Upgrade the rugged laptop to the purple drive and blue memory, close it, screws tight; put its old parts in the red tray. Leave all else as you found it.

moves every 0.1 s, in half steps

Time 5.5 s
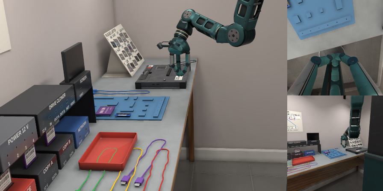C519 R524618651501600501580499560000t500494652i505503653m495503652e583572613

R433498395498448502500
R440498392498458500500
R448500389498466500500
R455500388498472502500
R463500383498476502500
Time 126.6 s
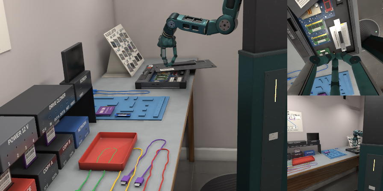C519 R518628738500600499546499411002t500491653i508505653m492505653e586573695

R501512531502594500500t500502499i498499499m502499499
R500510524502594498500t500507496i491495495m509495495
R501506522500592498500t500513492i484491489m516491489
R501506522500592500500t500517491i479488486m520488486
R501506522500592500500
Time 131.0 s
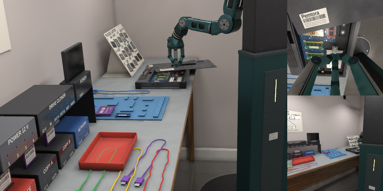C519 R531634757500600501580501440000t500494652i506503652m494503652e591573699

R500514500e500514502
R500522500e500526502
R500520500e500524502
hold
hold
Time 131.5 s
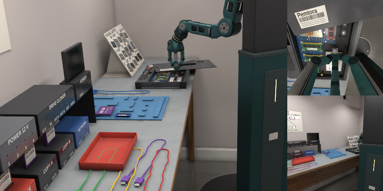C519 R531638757500600501580500440000t500494652i506503652m494503652e591577699

hold
hold
R500520502498500500500t500516491i480489486m520488486
R499536504t500516490i480488485
R499534504t500517490m521488485
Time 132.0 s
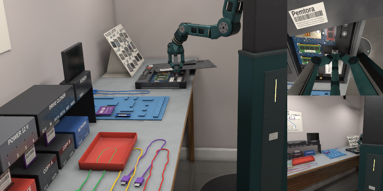C519 R531643757500600500580499440000t500494652i506503652m494503652e590577700

R500526502
R500520500
R500516500
R500516500
R500520500498496500500
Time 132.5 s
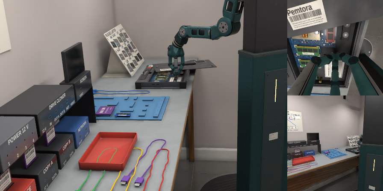C519 R531646758500600500580501440000t500494652i506503652m494503652e590577701

R500522500498466498500
R500522500498436498500
R500520500498416498500t500513493i484491490m516491489
R500520500498402500500i484491490m517490488
R500520500498394500500t500514492i483490489m518489487
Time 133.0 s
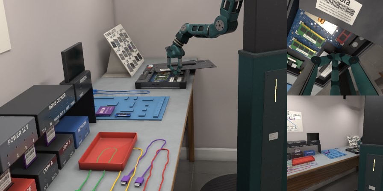C519 R531646758501600500600499495000t500494652i505503651m494504652e587575706

R500520500498394500500t500515491i482489488m520489486
R500518500498392500500t500516491i481489488m521488486
R495504503500508500500t500517490i480489487m521488485
hold
hold
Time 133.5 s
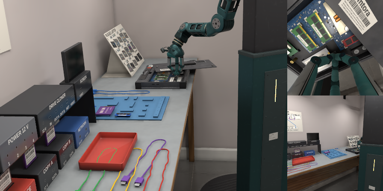C519 R531646758501600501595499531000t500494652i505503651m493504653e585574711

R497504504500502500500
hold
hold
hold
R495504503500500502500
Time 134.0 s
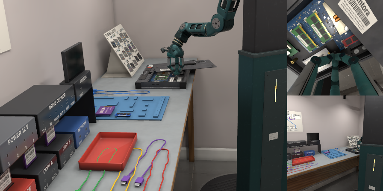C519 R531646758501600500595499530000t500494652i505503651m493504653e585573711

R495506503
R495512503
R496516501
R496520501500496500500
R495522503500464500500
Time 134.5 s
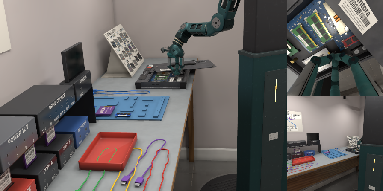C519 R531646758500600500594500534000t500494652i505503651m493504653e585573712

R495504503500502500500
hold
R495504503
hold
hold
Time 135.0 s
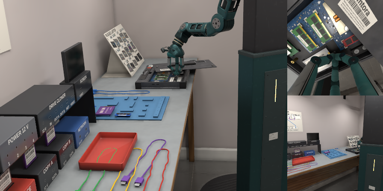C519 R531646758500600500595500530000t500494652i505503651m493504653e585573712

R495504503500500500500
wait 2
R496504501
R496508501
R496514501
R496516501
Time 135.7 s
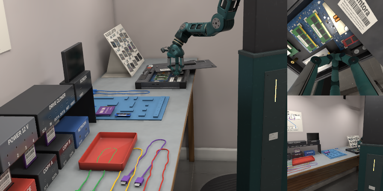C519 R531646758500600500595500530000t500494652i505503651m493504653e585573712

R496520501500484500500
R496520501500444500500
R495520503500410500500
R495518503500398500500
R495518503500396500500
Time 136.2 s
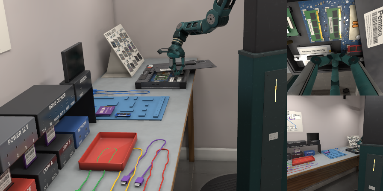C519 R531646758500600501564499576000t500494652i505503651m493504653e578568721

R495518503498394498500
R495516503500396498500
R495504505500518500500
hold
hold
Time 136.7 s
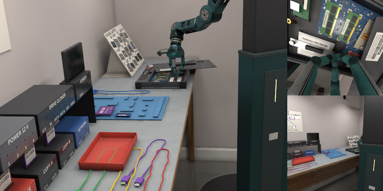C519 R531646758501600501537499593000t500494652i505503652m493504653e574564726

hold
hold
R496504499
R496504497500500502500
R496510497
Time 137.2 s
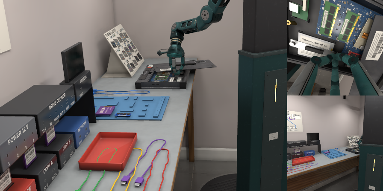C519 R531646758500600501537499593000t500494652i505503652m493504653e574564725

R496514497500494500500
R496516497500458500500
R496516499500418500500
R496516497502402500500
R498516498504398503500
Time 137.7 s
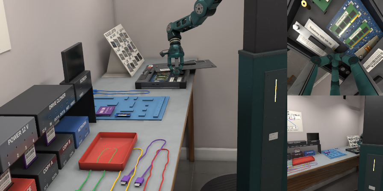C519 R530646758499600501489499599000t500494652i505503652m493504652e565556732

R498516498504398503500
R498514498506398501500
R498514500504398499500
R498516500501398496500
R498516502501398494500
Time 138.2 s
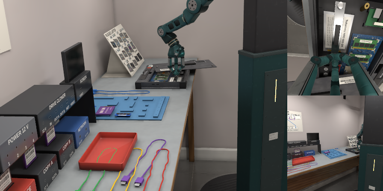C519 R530646758498600501413497548000t500494652i505503652m494504652e556552729

R498514502499398496500
R497504504500504500500
hold
R497504504
hold
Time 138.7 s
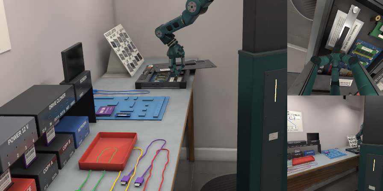C519 R530646758499600500405499532000t500493652i506503652m494503652e556553727

hold
R498504502
R500504502
R500508502
R500514502502494500500
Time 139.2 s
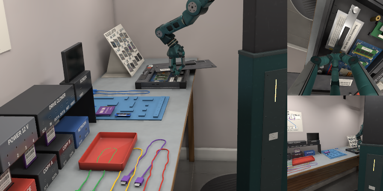C519 R530646758499600500405499532000t500493652i506503652m494503652e557553727

R498514502500460500500
R498514502500422500500
R498514502500406500500
R498514502502402500500
R498514502502402500500
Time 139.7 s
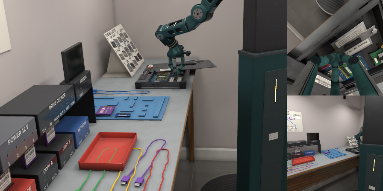C519 R530646758500600499403499477000t500494652i506503652m494503652e563563717

R498514502502402500500
R497514504502402500500
R497514504502400500500
R497514504502402502500
R497514504500402502500
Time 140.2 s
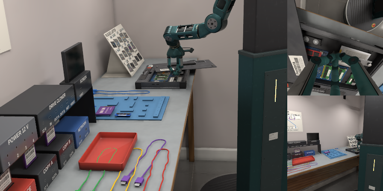C519 R531646757500600500468500405000t500494652i506503652m494503652e577573705

R497514504500402500500
R495514503502402500500t500516491
R495514503502406502500
R495514503500414502500
R495512505502442502500
